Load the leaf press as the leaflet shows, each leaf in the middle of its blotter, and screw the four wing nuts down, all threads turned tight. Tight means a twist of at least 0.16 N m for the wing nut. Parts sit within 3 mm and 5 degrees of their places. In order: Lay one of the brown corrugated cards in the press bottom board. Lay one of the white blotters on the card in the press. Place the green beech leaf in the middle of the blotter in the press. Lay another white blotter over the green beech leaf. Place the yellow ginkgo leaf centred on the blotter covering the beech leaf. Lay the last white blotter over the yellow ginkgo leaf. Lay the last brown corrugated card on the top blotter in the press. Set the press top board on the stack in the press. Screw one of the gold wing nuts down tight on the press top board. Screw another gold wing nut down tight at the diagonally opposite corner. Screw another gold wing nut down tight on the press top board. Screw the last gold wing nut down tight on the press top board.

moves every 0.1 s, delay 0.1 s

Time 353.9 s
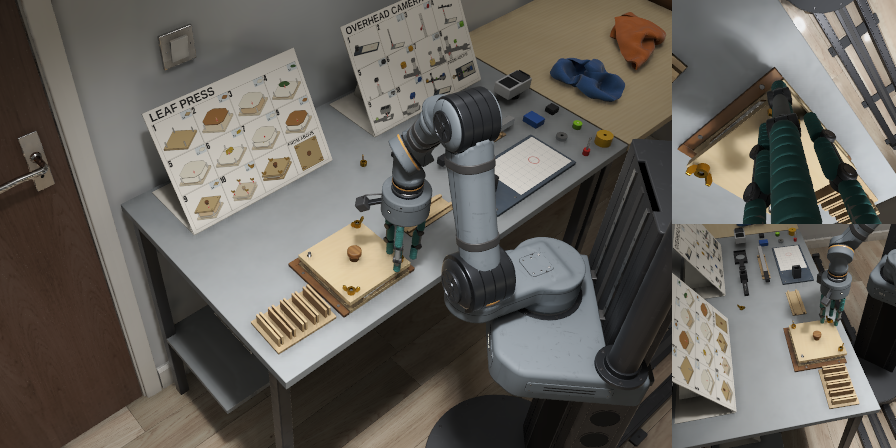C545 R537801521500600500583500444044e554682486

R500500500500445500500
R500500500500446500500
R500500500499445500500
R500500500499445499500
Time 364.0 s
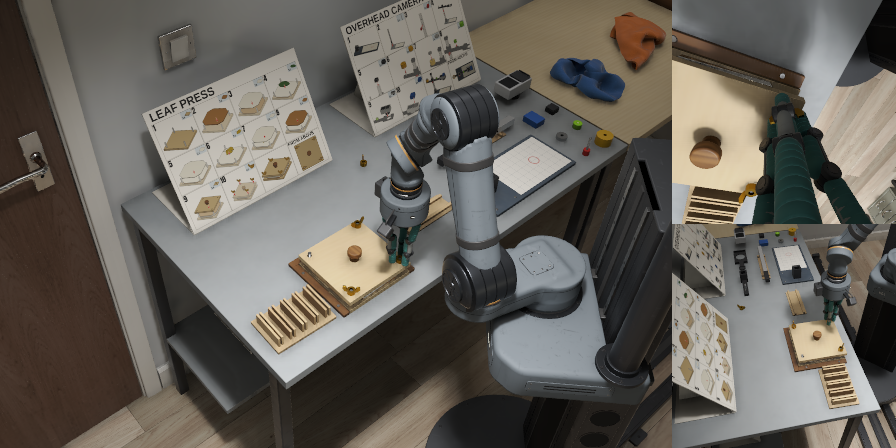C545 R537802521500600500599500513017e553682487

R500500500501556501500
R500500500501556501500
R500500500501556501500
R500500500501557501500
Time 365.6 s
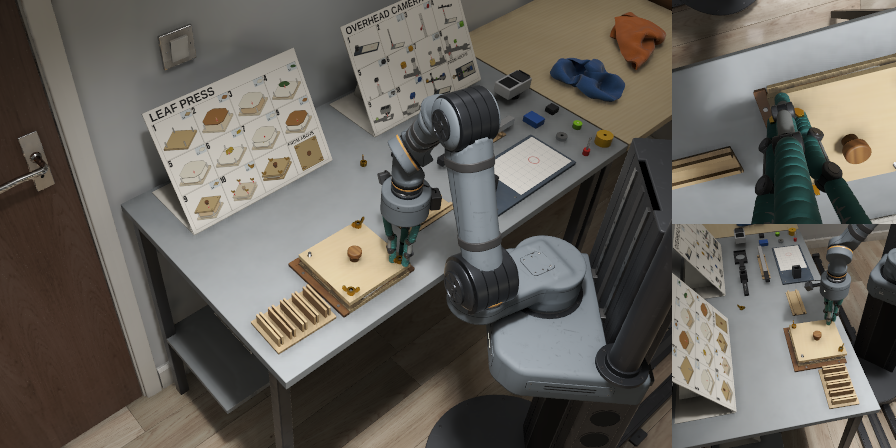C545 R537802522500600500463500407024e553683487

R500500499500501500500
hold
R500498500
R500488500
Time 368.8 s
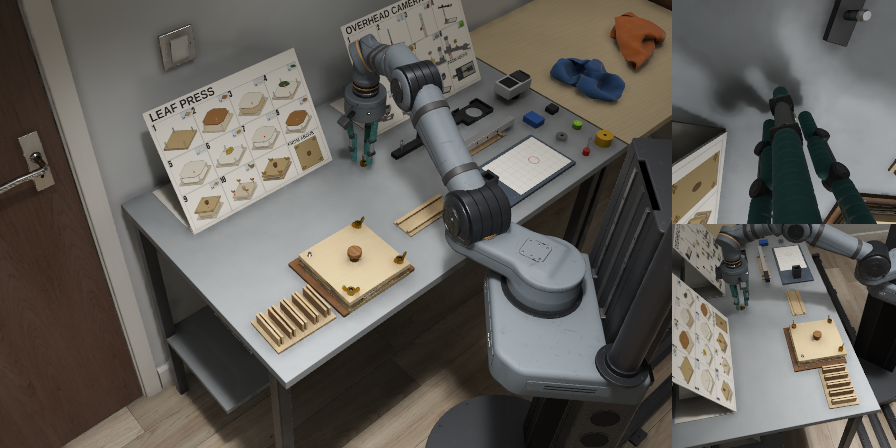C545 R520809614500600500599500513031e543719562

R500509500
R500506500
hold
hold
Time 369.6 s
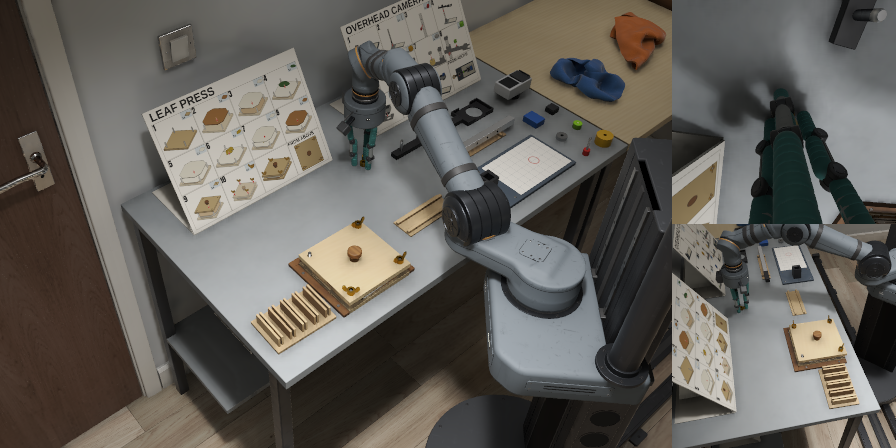C545 R520813614500600500599500512024e542721562

hold
hold
hold
hold
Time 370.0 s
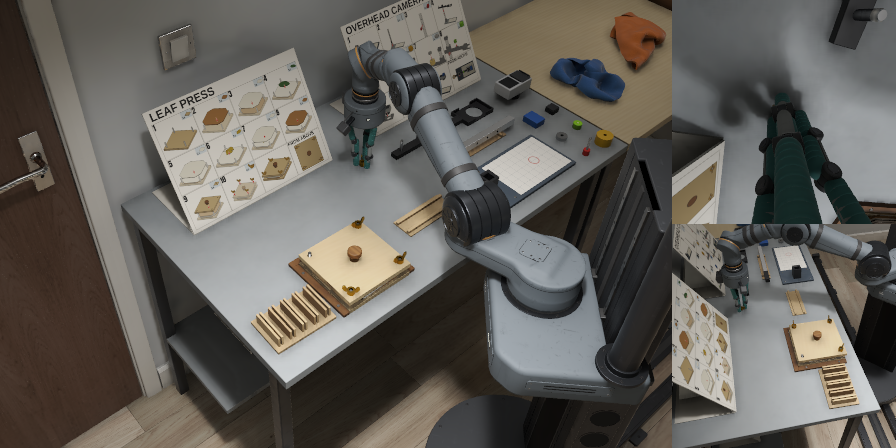C545 R520813614500600500599500512017e542721562

hold
hold
R500489499500499500500
R498478495500497500500
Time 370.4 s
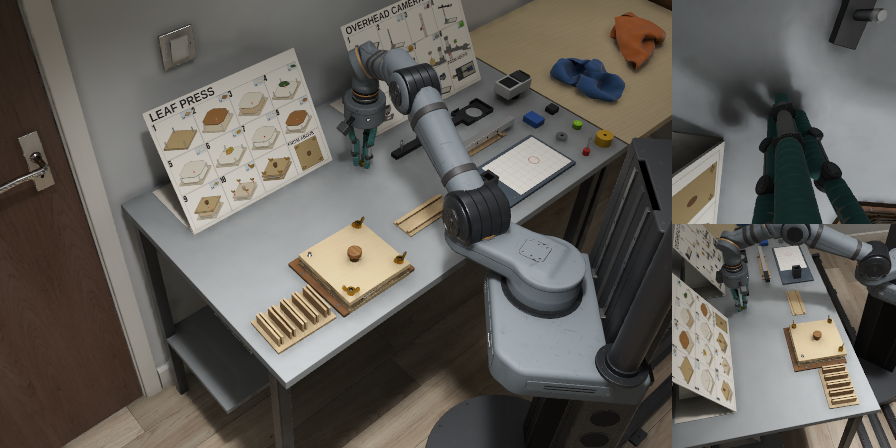C545 R520813614500600500599500513017e542721562

R493473481500487500500
R488475466500476500500
R485477456500469499500
R484479452499466499500
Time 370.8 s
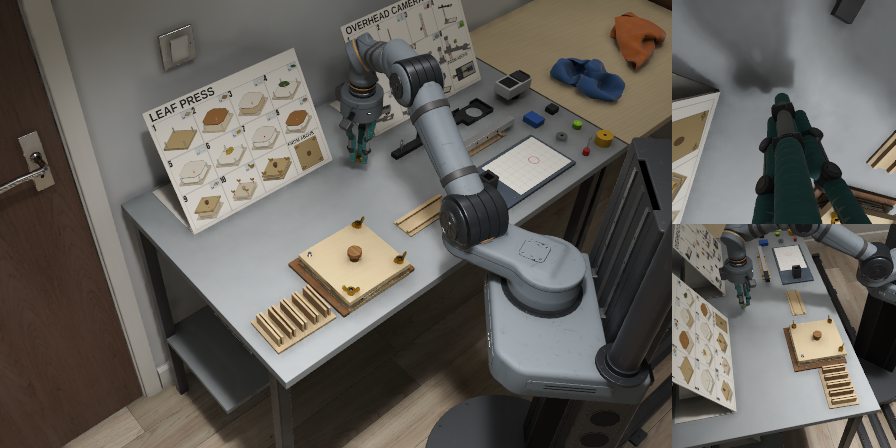C545 R516802604499600501593500536017e542711555

R484481452499465499500
R483484451499465499500
R482488450499465499500
R482492449499465499500
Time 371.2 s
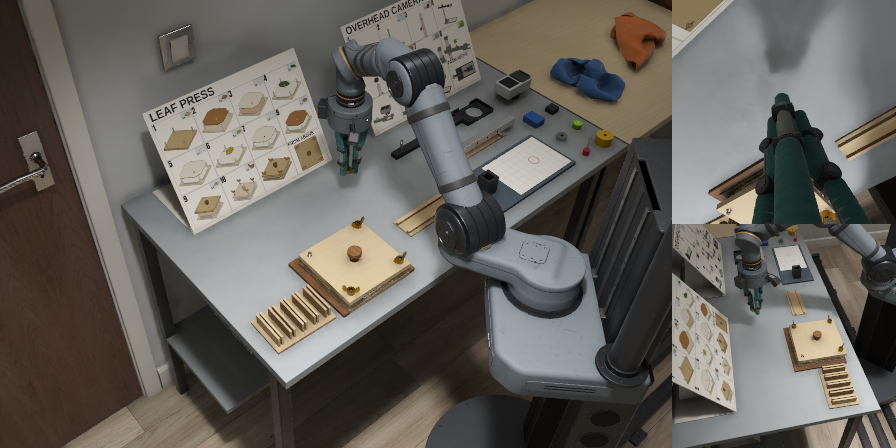C545 R507793581499600501557499582017e538696534

R482496449499465499500
R482498448499466499500
R482500448499466499500
R482500449499466499500
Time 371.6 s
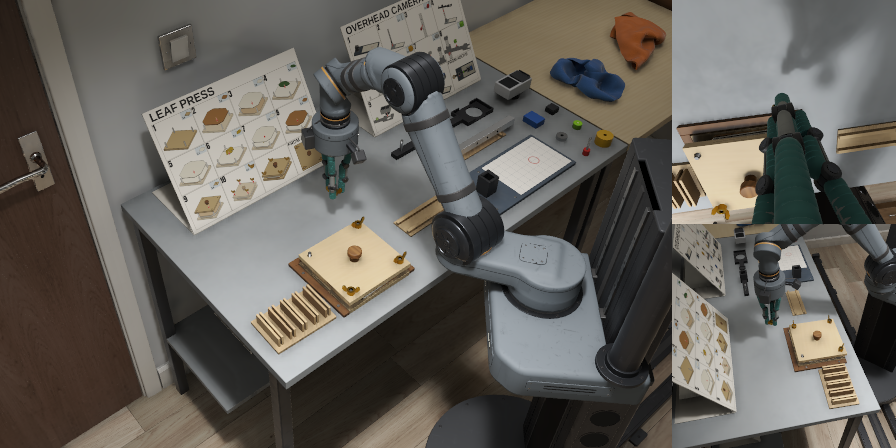C545 R499792558500600501509499600017e535690520

R482500450499466499500
R482501449499466500500
R482502450500467500500
R483503454500469500500
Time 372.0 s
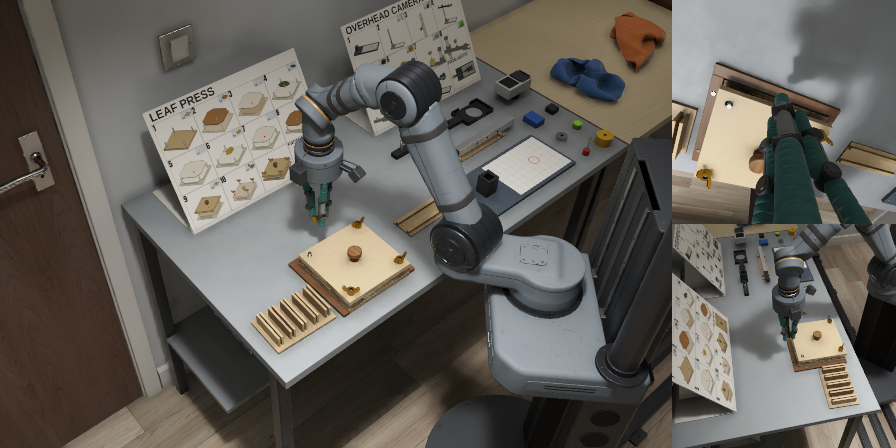C545 R491793537500600501460499591017e532687507

R487506464499474500500
R491508476499482500500
R496506488499491500500
hold
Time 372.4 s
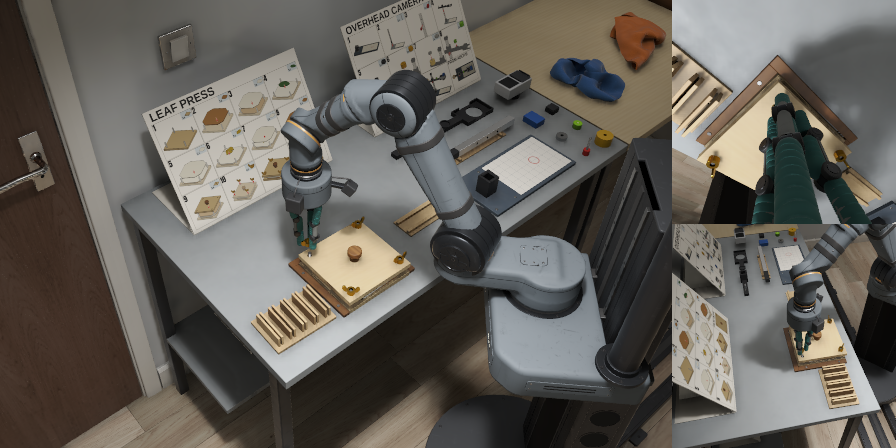C545 R487795526500600500436500577017e530686502

hold
R500500501500500500500
R500501501
R501507500
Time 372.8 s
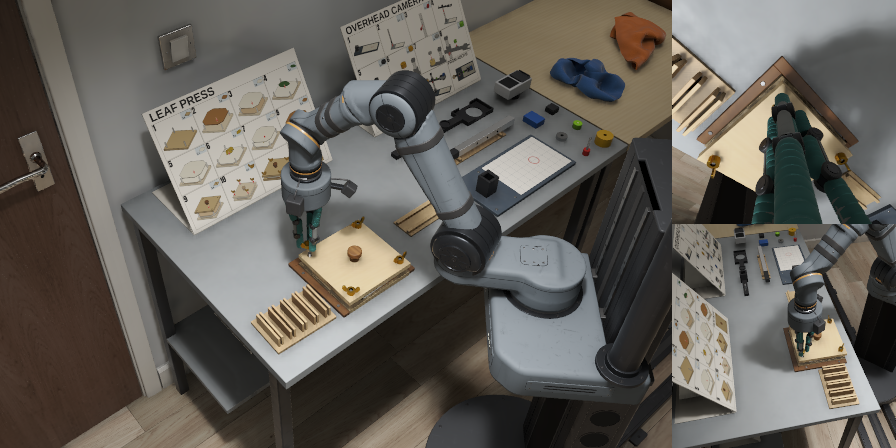C545 R487795525500600500435500576017e529687502

R503512500
R503511500
R501507500
R501506500
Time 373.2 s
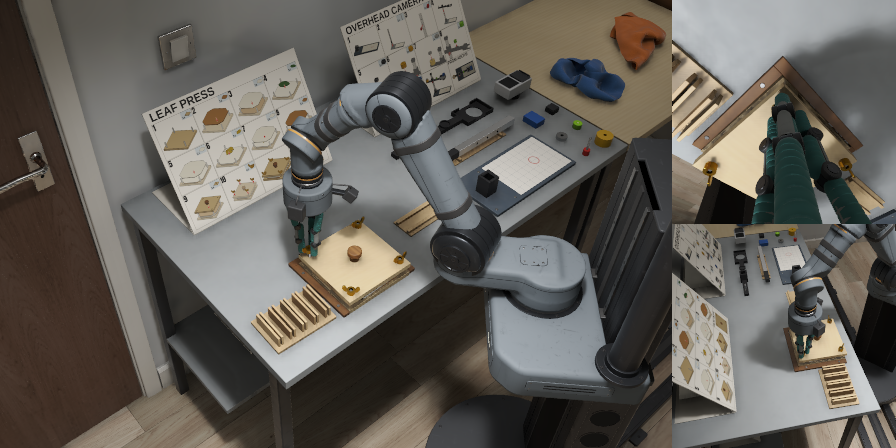C545 R488800525500600500435500576017e528688503

R500505500
R500504500
R500503500
R500504500
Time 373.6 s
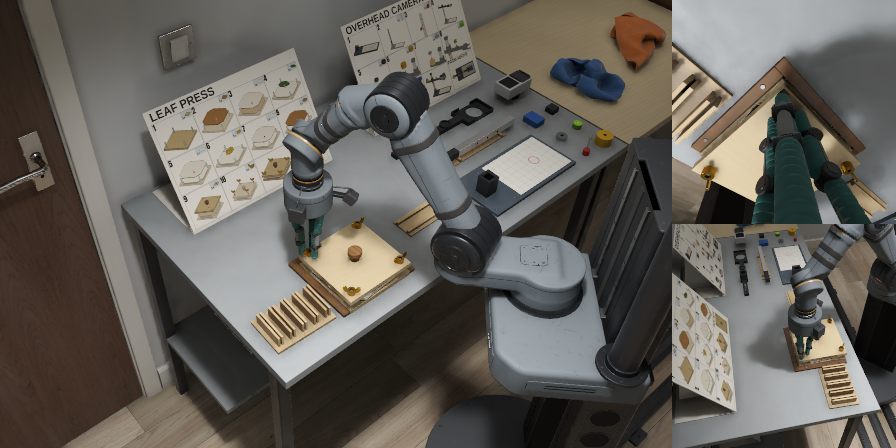C545 R488801525500600500435500576017e527688503

hold
hold
R500504500501521500500
R500504500501543501500
R500504500500552501500e498504492
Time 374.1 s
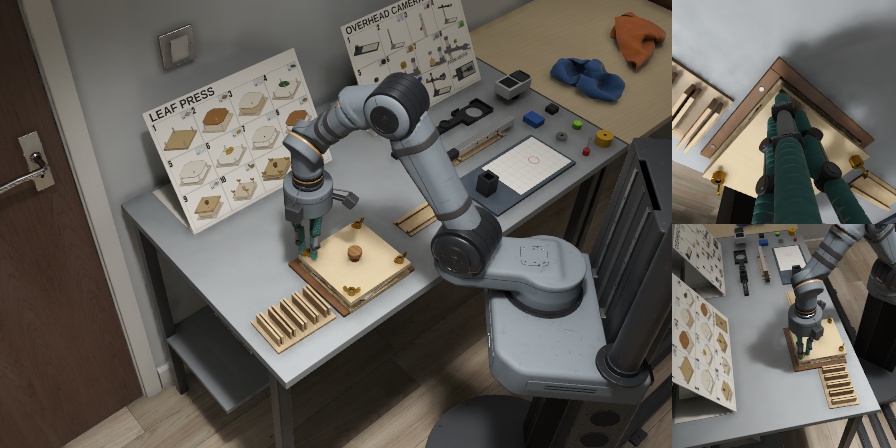C545 R488801525500600500461500592017e527688502

R500504500500553500500
R500504500501553501500
R500504501501552501500
R500504501500553500500
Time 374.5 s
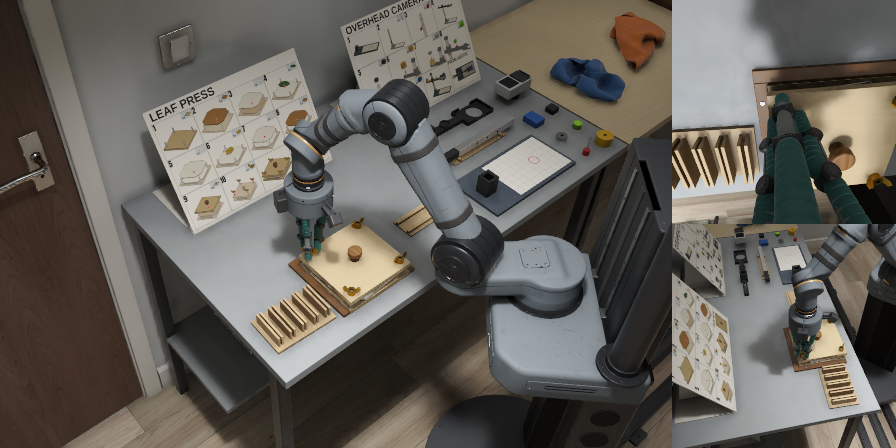C545 R488801525500600500527500596017e527690500

R500504501501553500500
R500504501501553500500
R500504501501553501500
R500504501501552501500
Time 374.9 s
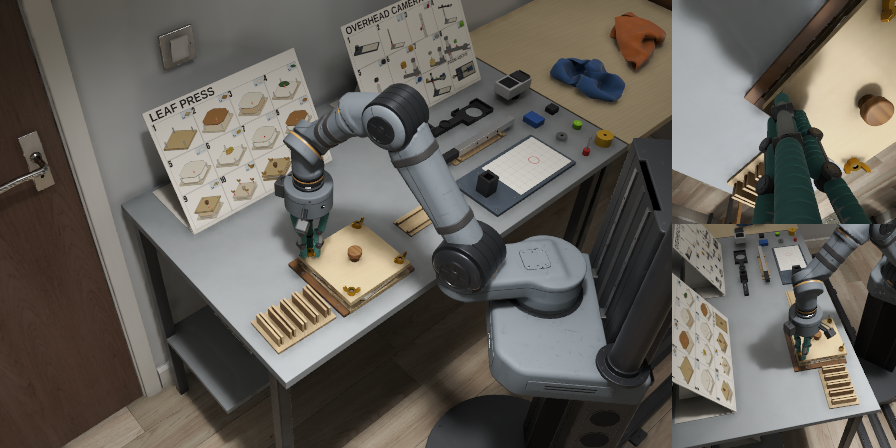C545 R488801525500600500591500542017e527691498

R500504501500552500500
R500504501500553500500
R500504501500553500500
R500504501500553500500
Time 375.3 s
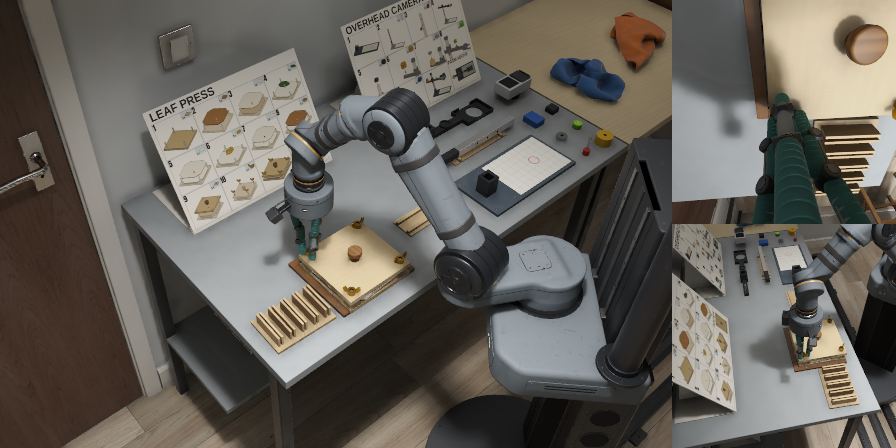C545 R488801525500600500594501467017e527692496

R501504501500553500500
R501503501500553500500
R501503501500553500500
R501503501500553500500
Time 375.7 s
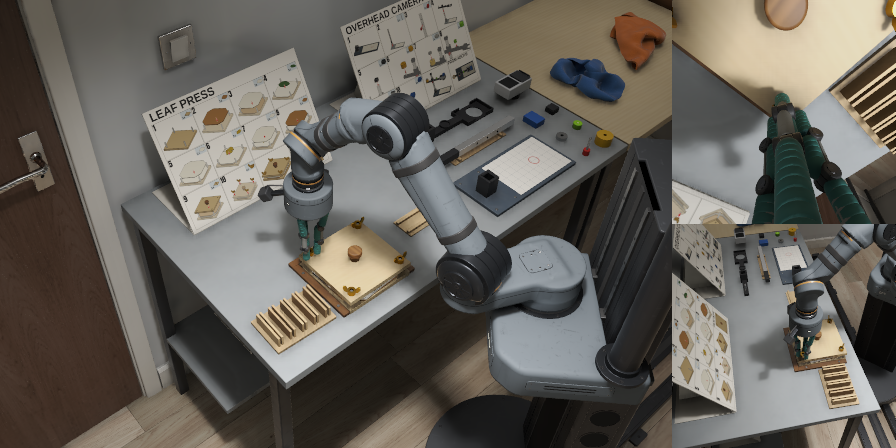C545 R488801525500600500553500415017e527693495

R501503501500553501500
R501503501500553501500
R501503501500550501500
R501503501500537500500
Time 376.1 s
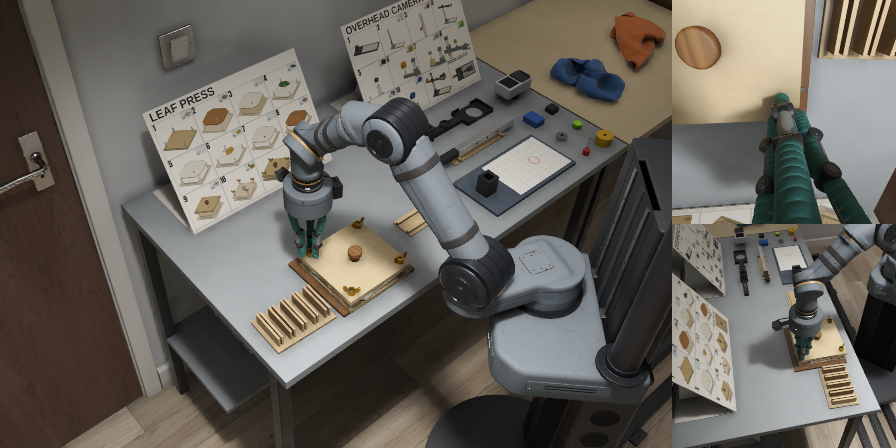C545 R488801525500600501478501402017e527694494

R501503501500522500500
R501503500500510501500
hold
hold
